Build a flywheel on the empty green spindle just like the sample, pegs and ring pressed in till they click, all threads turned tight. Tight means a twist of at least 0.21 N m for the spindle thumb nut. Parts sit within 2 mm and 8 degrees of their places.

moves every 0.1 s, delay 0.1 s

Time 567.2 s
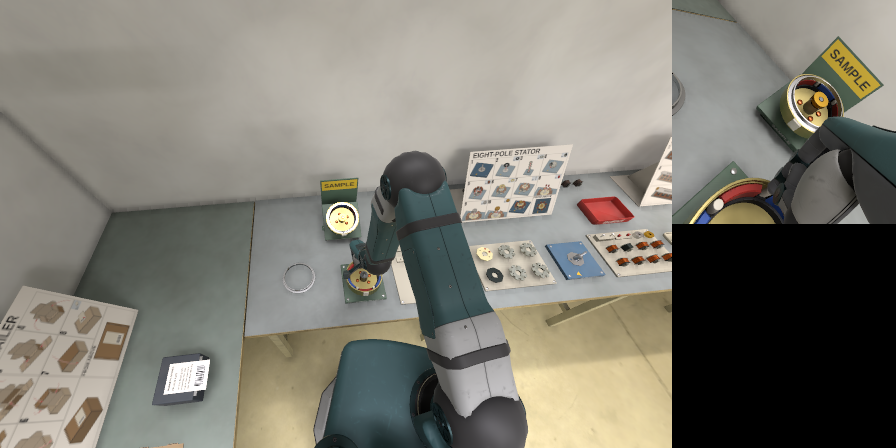C555 R518719364500600501476499597000t521544581i518546624m506543575e531579327 E514555

R501508497
R501509497
R501510497
R502510497i499503501
R502510497
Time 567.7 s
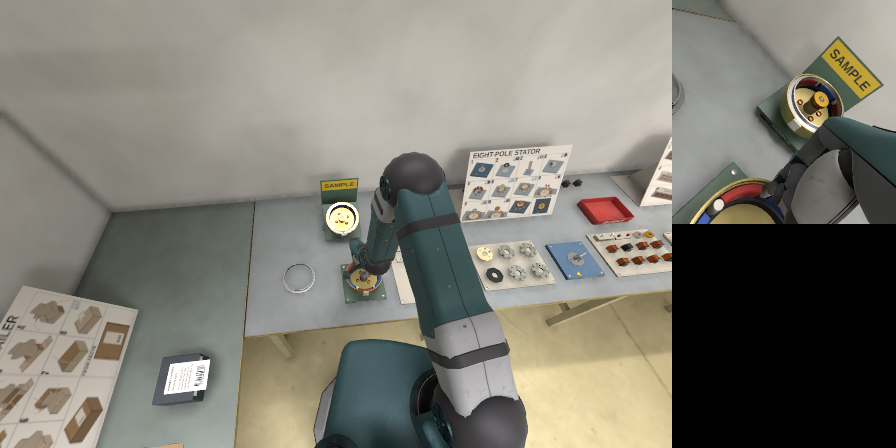C555 R518720365500600501476499597000t521544581i518545624m506543575e531580328 E514555

Ri499504501
hold
Ri499504501
hold
hold
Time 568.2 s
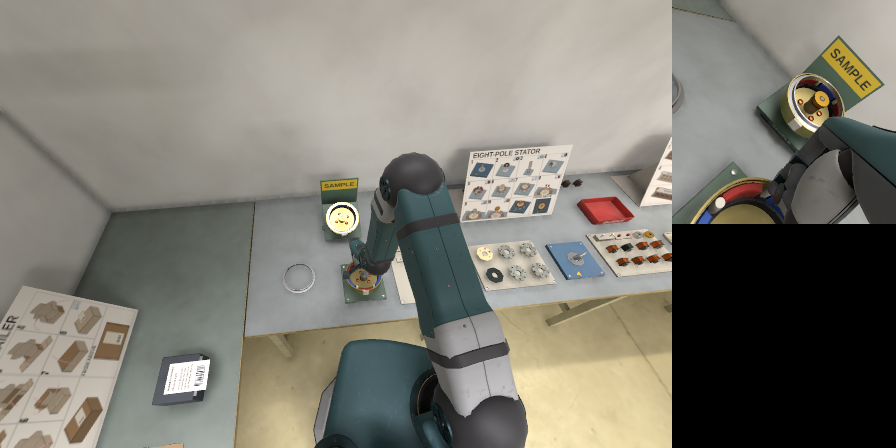C555 R518720365500600501477499597000t521544581i518546624m506543575e531580328 E514555

R502509495i499505502
hold
R503509494i499505502
Ri499504501
hold
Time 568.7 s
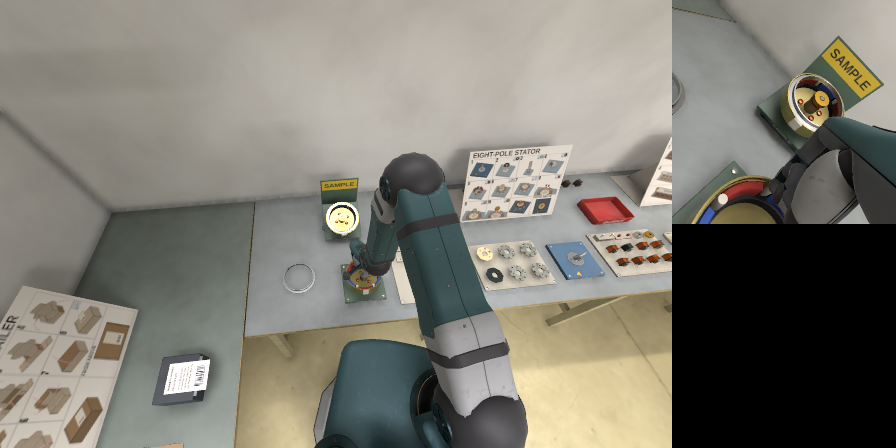C555 R518720364500600502477498597000t521544581i517550625m506543575e531580328 E514555

R502510496
Ri499504501
Ri499503501
Ri499501500
Ri500499500
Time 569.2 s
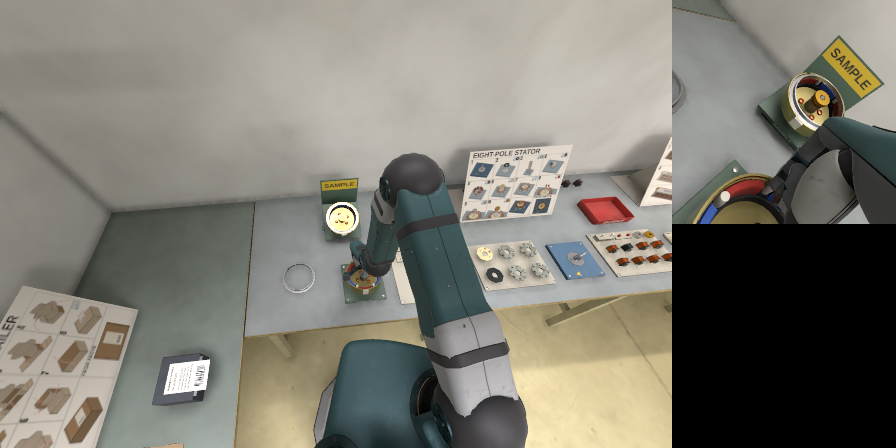C555 R518721364500600501476499597000t521544581i516552626m506543575e531581328 E514555

Ri499500500
Ri500499500
Ri500498499
Ri500497499
R501505499
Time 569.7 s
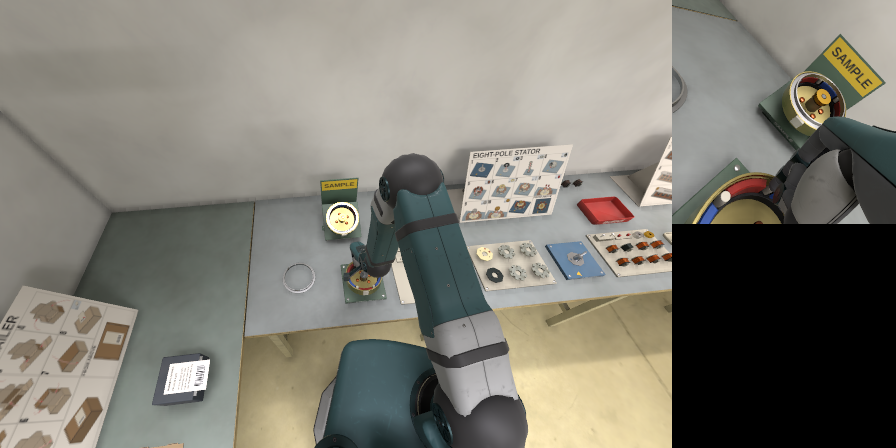C555 R518721364500600501476499597000t521544581i517550625m506543575e531581328 E514555

R501500499i500497499
R500494499i500497499
R499487499
R497482495499499500500
R492485484500497500500i500501500
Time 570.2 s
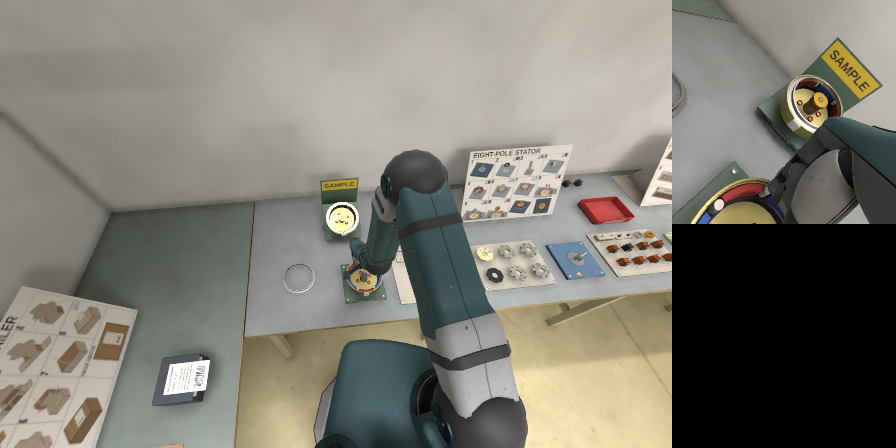C555 R518716362500600500476500597000t521544581i517546624m506543575e531576325 E514555

R488491476500495500500
R487495475500495500500
R489496480500496500500i500499500
R493498488
Ri500499500
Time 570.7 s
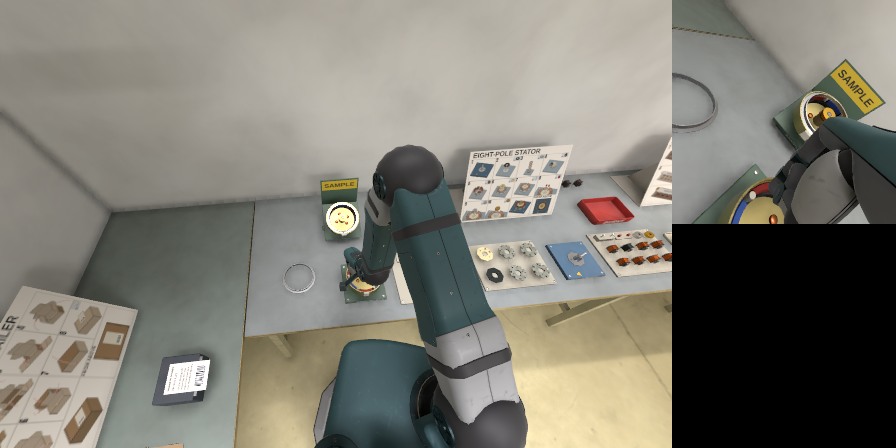C555 R513713352500600500469500595000t521544581i517547624m506543575e526573322 E514555

Ri500501500
hold
hold
R499508498500499500500i500502501
R498515498i500502501
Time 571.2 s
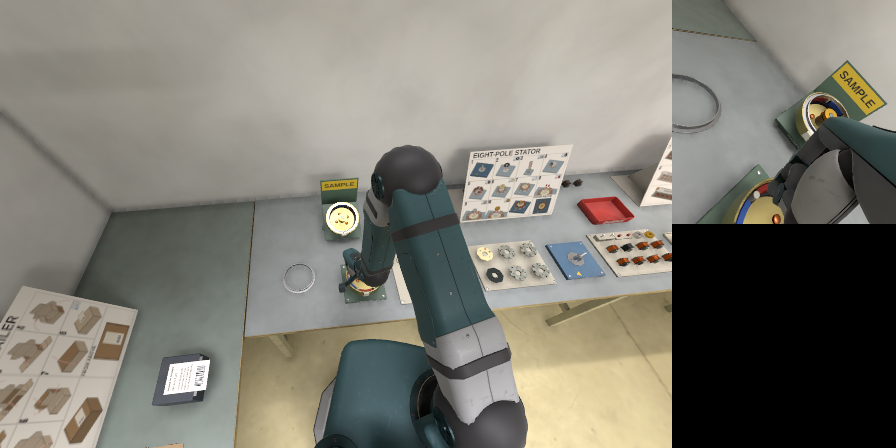C555 R512714352500600500469500595000t521544581i518546624m506543575e526574323 E514555

R498515498
R499510499
R501507499
R502507499
R502507499i499501500
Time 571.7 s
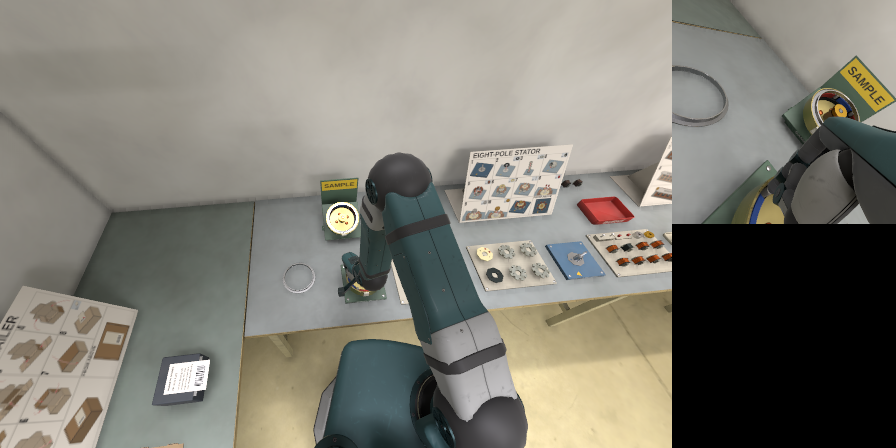C555 R512719352500600501468499595000t521544581i518547624m506543575e524579325 E514555

R501507498
R502507498
R503508497
R503508497
R503509497
